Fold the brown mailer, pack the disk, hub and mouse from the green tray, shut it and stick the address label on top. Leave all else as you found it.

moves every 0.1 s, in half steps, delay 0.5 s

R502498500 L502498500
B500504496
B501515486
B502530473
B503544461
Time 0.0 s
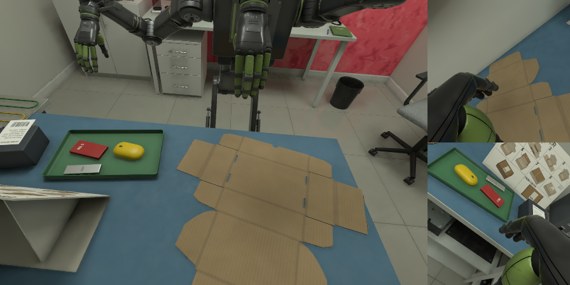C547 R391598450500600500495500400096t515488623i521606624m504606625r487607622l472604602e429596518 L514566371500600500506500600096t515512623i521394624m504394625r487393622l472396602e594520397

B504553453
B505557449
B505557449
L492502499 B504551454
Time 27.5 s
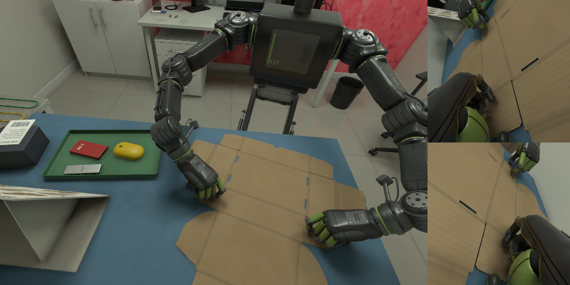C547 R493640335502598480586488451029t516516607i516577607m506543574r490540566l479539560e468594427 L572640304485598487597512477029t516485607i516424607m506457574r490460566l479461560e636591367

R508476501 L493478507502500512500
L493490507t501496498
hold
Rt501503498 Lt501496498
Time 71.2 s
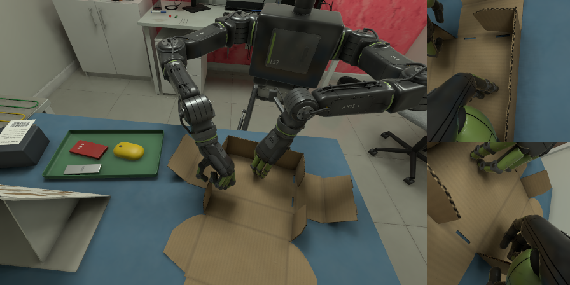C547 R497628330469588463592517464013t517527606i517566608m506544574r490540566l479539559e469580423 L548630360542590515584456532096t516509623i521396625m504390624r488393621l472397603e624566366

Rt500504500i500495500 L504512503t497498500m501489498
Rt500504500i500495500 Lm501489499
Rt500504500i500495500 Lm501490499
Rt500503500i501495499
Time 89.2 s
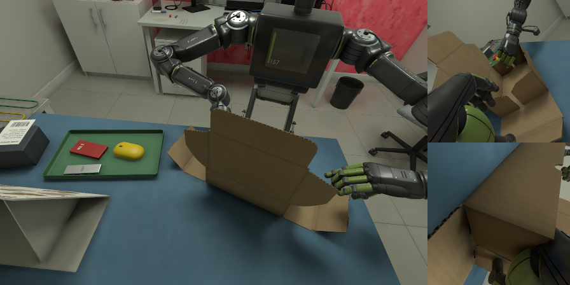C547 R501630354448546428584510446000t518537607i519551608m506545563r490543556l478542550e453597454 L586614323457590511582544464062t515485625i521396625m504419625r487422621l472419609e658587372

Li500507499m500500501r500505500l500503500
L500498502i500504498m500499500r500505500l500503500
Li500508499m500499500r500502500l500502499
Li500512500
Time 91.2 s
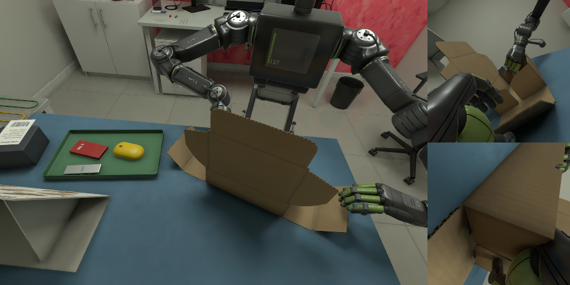C547 R501630354448546428584510446000t518537607i519551608m506545562r490543556l478542550e453597454 L590624320438576520569565467047t515484624i521422625m504422625r487421621l472419609e647595371

L493504503t500495500i500502500r500504500l500504500
L487510504t501483497i500509499m500505499
L485512506t500493500i500504500m500502500
L485512506t501484497i500509499m500506499
L485512504t500508501i500497500m500500501
L481510507
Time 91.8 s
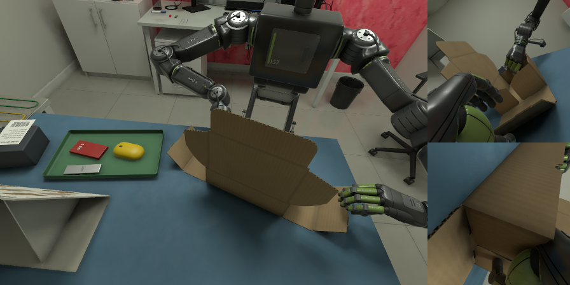C547 R501630354449546428584510446000t518537607i519551608m506545562r490543556l478542550e453597454 L590624320438576520569565467049t515485624i521421625m504421625r487420621l472419609e647594370

L461506521498504500500
L443496530500506500500m500499500
L447466529502504502500
L458436522503500507500
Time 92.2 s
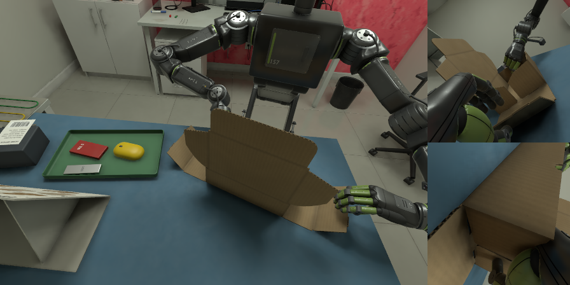C547 R501630354448546428584510446000t518537607i519551608m506545562r490543556l478542550e453597454 L587627320438576520569565467027t516470623i521430625m504426625r487424621l472422609e645596370

L460426523503500508500
L452432527503500508500e502506502
L441442532503500508500t500496501
L447454529
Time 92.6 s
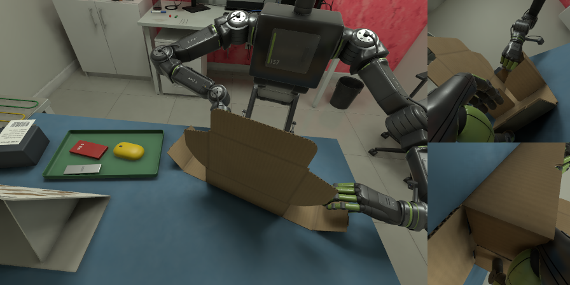C547 R501630354449546428584510446000t518537607i519551608m506545562r490543556l478542550e453597454 L579628324439576522568564465042t515482624i521425625m504425626r487424621l472422609e645599371

L504468501497500493500t500495500
L567482467490500482500
L600492450487500476500
L604500448488500474500
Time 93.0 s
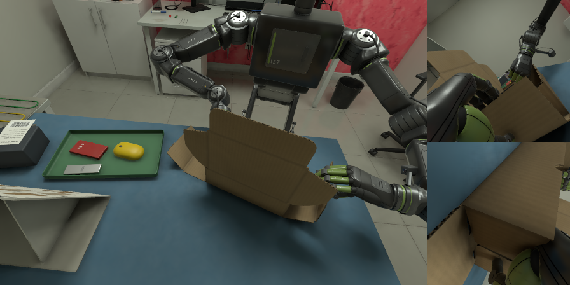C547 R501629354449546428584510446000t518537607i519551608m506545563r490543556l478542550e453597454 L568613330435572524564569466045t515485624i521425625m504424626r487424621l472422609e647599372

L602508450488500474500t500501500e494448487
L593514455488500474500t500502500e486448488
L561510472492500483500
hold
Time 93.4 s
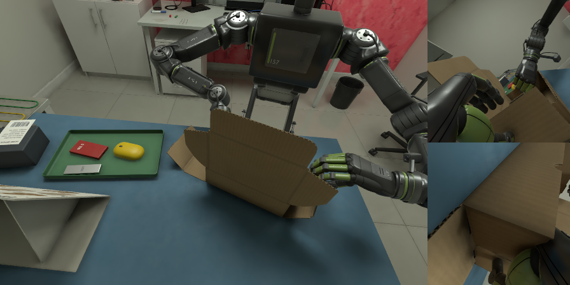C547 R501630354449546428584510446000t518537607i519551608m506545562r490543556l478542550e453597454 L573608327441578520569562464041t515480625i521425625m504424626r487424621l472422609e649593370

hold
hold
L484528510500500502500
Rt501522484i505479481 L469556520503500507500
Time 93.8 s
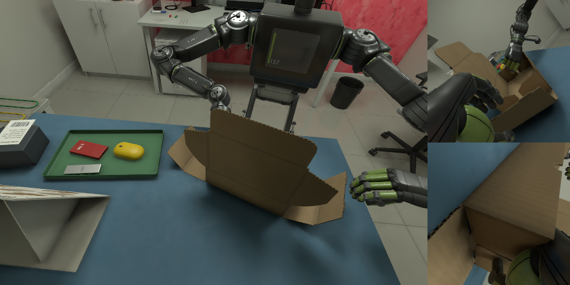C547 R501630354448546428584510446000t518537607i519551608m506545562r490543556l478542550e453597454 L594610316456589513579545459041t515481624i521425625m504424625r487424621l472422609e647583368

L454558528508500515500
L443542530513500524500
L437524533514500528500
L436508535514500530500
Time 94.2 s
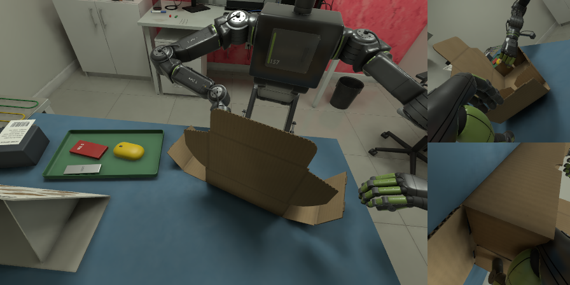C547 R501630354448546428584510446000t518537607i519551608m506545562r490543556l478542550e453597454 L595611316457589513580544459042t515482624i521425625m504424625r487424621l472422609e647585368

L434492537512500526500e496536512
L432482537511500522500e497526510
L441482530506498515500i500499501
L452488521501496508500
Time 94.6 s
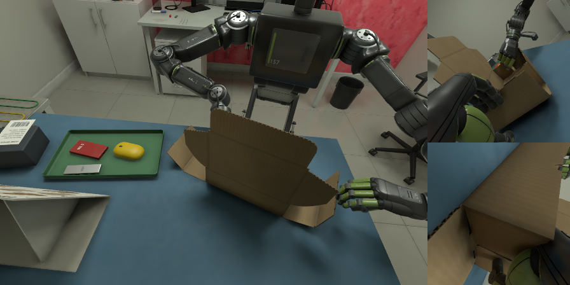C547 R501630354449546428584510446000t518537607i519551609m506545562r490543556l478542550e453597454 L584622322445581519573558462042t515482624i521425625m504424625r487424621l472422609e646597371

L457490518496496501500
L457492520494496497500
L454494522493496493500
L456498522490496486500
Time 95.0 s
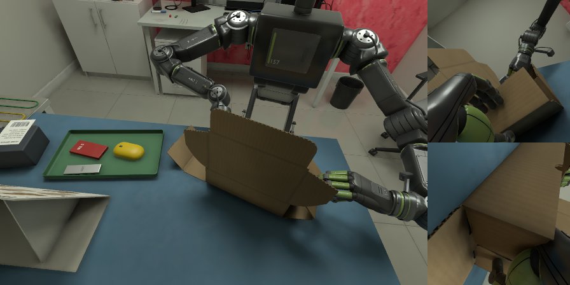C547 R501630354449546428584510446000t518537607i519551609m506545562r490543556l478542550e453597454 L571620328433569525562572468042t515482624i521425625m504424625r487424621l472422609e646602373

L465500515481496475500i500502500e507474491
L479502509473496464500e512456486
L485504508468496457500
L485508508468496457500t499498500
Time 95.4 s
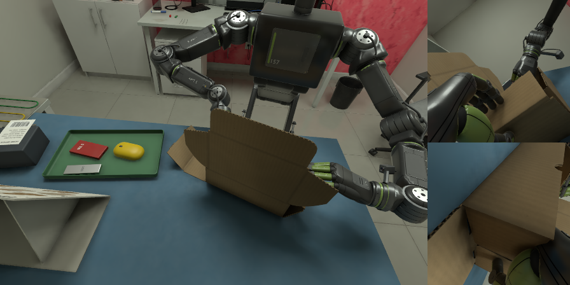C547 R501630354449546428584510446000t518537607i519551609m506545562r490543556l478542550e453597454 L561618332430568522561573468044t515483624i521423626m504424625r487424621l472422609e646605374

L485510506467496459500
L487514504465498459500i500501499
L487518504463498460500
L490522503465498465500t500497500e483462490
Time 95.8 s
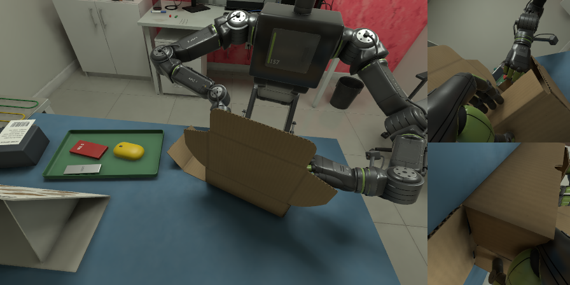C547 R501630354448546428584510446000t518537607i519551609m506545562r490543556l478542550e453597454 L554619335447585508576551460044t515483625i521424626m504424625r487424621l472422609e648597371

L494532499469498477500e493480495
L494538497473500492500t500497499e502500500
L498526498484502500500t500497499
Lt500496499
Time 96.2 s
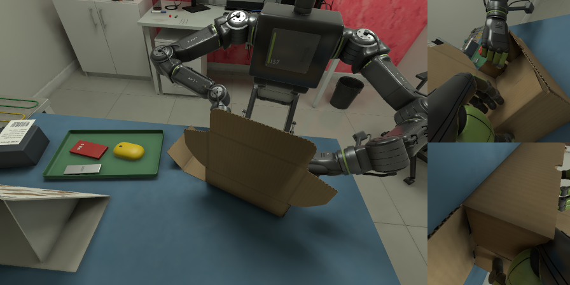C547 R501630354448546428584510446000t518537607i519551609m506545562r490543556l478542550e453597454 L552622335477596483588513454043t515483625i521425625m504424625r487424621l472422609e645588368

hold
Li501500501
L500498500500500502500t500498500r500504500l501504500
L502500498495500509500t501484498i500507499m500504499r500505500l501506500
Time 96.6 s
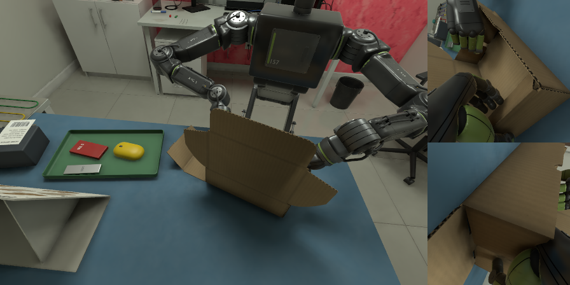C547 R501630354448546428584510446000t518537607i519551609m506545562r490543556l478542550e453597453 L551629334490592462589491454043t515483624i521425625m504424625r487424621l472422609e645586368

L505502495489500519500t503469492i499516497m500509498
L507504493487500522500t504458484i499523493m501512496
L505506495487500522500t504465485
L503506496486500524500t505467486i499522493m500509498r500506500l500505500
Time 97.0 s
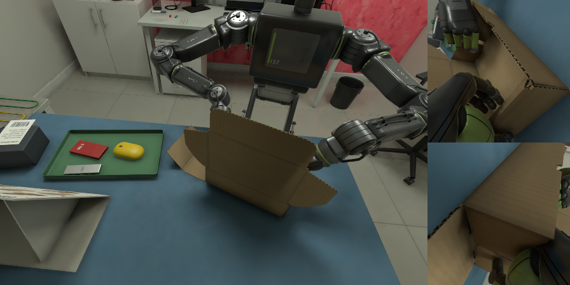C547 R501630354448546428584510446000t518537607i519551609m506545562r490543556l478542550e453597454 L551629334489592461588491454043t515482624i521424625m504424625r487424621l472422609e645586368

L501504496486500524500t505471488i499522493m500509499
L501504496487500522500i499523493m500510498r500506500l500505500
L501508494489502521500t507472487i499523491m500512496r500505500l500505500
L501518496492502513500t507474489i498522492m500512496r500504500l500505500
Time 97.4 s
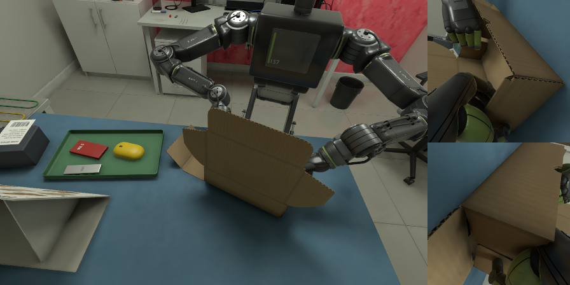C547 R501630354448546428584510446000t518537607i519551609m506545562r490543556l478542550e453597454 L553630331476585453589500455018t514467621i521432624m505434623r487429621l473428609e653590371

L501526496495500503500t507477490i497519493r501505498
L498530498497498495500t507480492i498516494m500509496r501506498
L498534498499498492500t508482493i499513495m500508497
L498536498499498492500t506481492i500508497m500503499r500502499
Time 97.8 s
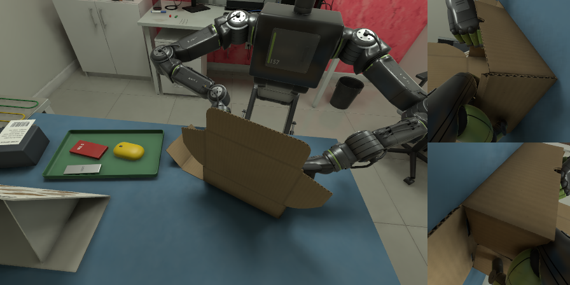C547 R501630355448546428583510446000t518537607i519551609m506545562r490543556l478542550e453597454 L553630330464577447589510455011t513463621i522436624m504436624r487435621l473433609e658594374

L498540500499498492500t506483493i499505498m501501500r500502500
L500542498t505485494i500504499
L500538498t506481492i500507498m500502499l500501500
L500528498t508473487i500512496m500505499r500504499
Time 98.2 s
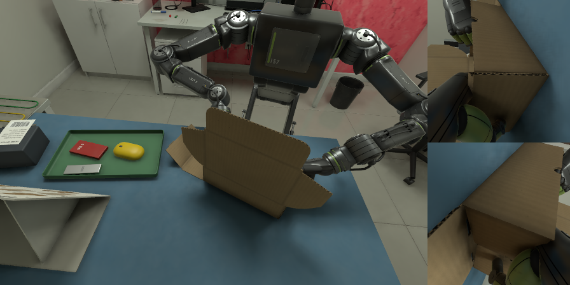C547 R501630355448546428583510446000t518537607i519551609m506545562r490543556l478542550e453597454 L553632330462573443589510455004t512461620i521443622m504441622r488439621l472437609e659597376

L503516496t508472486i499512495m500505498l500502500
L503514496t509469485i499516494m500508498
L503514496t509469484m500509497r501505498
L503512496498500500500l500502500
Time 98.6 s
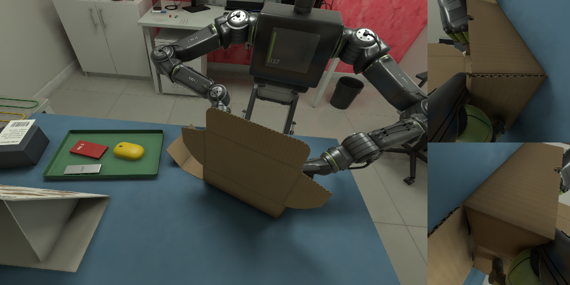C547 R501629355448546428583510446000t518537607i519551609m506545562r490543556l478542550e453597453 L553633330465574442589508456004t511461620i521443623m504440623r488439621l473437609e659596375

hold
Li499517492l500503499
hold
hold
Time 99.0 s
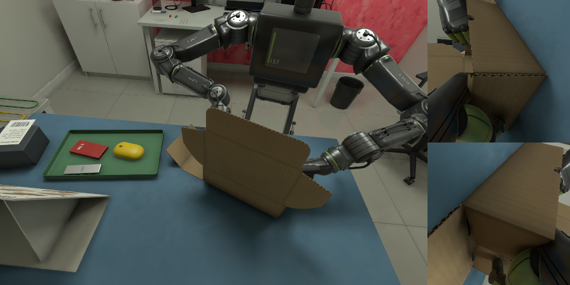C547 R501629355448546428583510446000t518537607i519551609m506545562r490543556l478542550e453597454 L553632330466574443589507455003t511460621i521443624m504440624r487439621l472437609e659596375

L503518496t507475488i498513495m501507497r500503499l500502500
L500524498t505482493i498509497m501505499r500502499l500501500
L500530498t505487495i499506498m501504499
L498534498502500502500t505490497i500505499m500503500
L496534499505500507500t505492498i500503499m500502500r500501500
L496534499505500509500t505493498i500502499
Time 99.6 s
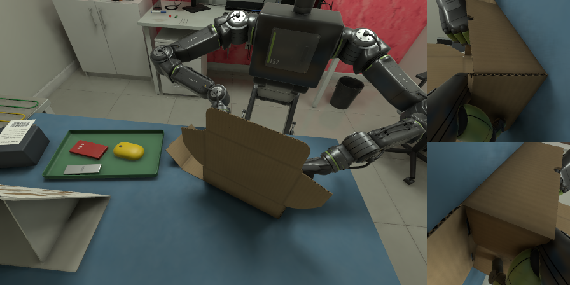C547 R501629355448546428583510446000t518537607i519551609m506545562r490543556l478542550e453597454 L553632330466574442589506455003t512460621i522443624m504441624r488439621l472438609e659596375

L496532501507502511500t505493498m500500499
L493532503506502513500t504494499i499500500
L493532503506502513500t502497499i500500501m500499500l500501500
L493532503504502513500t501498500i500499501m500499501r500499500l500499500
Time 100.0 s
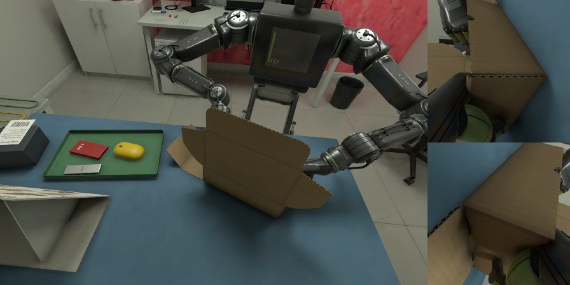C547 R501629355448546428583510446000t518537607i519551609m506545562r490543556l478542550e453597453 L553633330464574443589510456005t511463622i521444624m504441624r488439621l472438609e659597375

L494530501t501497499m500499501
hold
Rt501523483
Lt502494499
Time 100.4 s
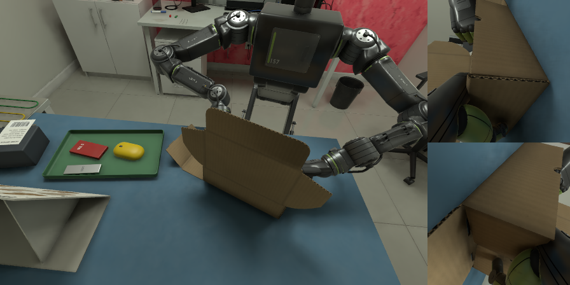C547 R501629355448546428583510446000t518537607i519551609m506545562r490543556l478542550e453597454 L552633330459574447589518458009t510467623i520444623m504442624r488440621l472438609e659599376

Rt501521484i505480482 L496528499t503498499i500495500m500494500r500495500l500493500
Rt500517488i504483486 L498516500t505500500i500493501e502504502
Rt499514490i503486489 L500502498494502499500t507501500i500492501m500494501l500495500
Rt499512492i503488491 L505498495492502497500t507501501r500498500
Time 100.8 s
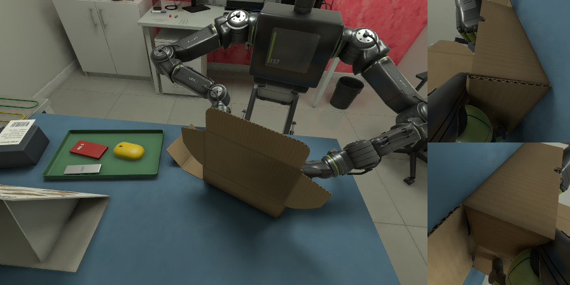C547 R501629355448546428583510446000t518537607i519551609m506545562r490543556l478542550e453597454 L551633331457574449588523458013t509470624i521443624m504440625r488439621l472437609e659601377

Rt498510493i502489492 L507500493492502497500t506501500i500497500
Rt498509494i502490493 L507512495t502501500i500499500
R500510500500500502500t499507496i502493495 L507522497496500499500t499501500
R500508500502500500500t499503499i500498499 L507530497t497501500
R500504498506500499500t501499500i500501500 L507534497
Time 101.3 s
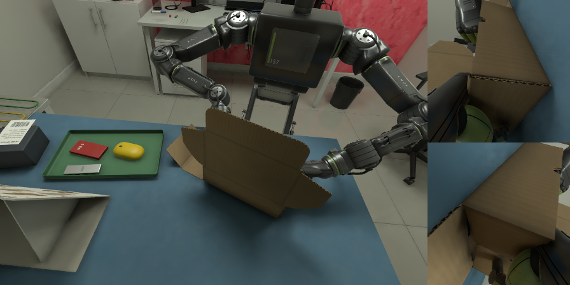C547 R501629355448546428583510446000t518537607i519551609m506545562r490543556l478542550e453597454 L551633330458575449588521457022t514472624i521435625m504434625r488434621l472431609e659599376

R498502498509500495500t501497500i500503501 L507534497
R499500496509502495500t501499500i500501500 L507534497
R499498496511502495500t500498500i499502500 Lm499501499
R498490498511502493500t500491499i499511499m500499503r500499502l500499501
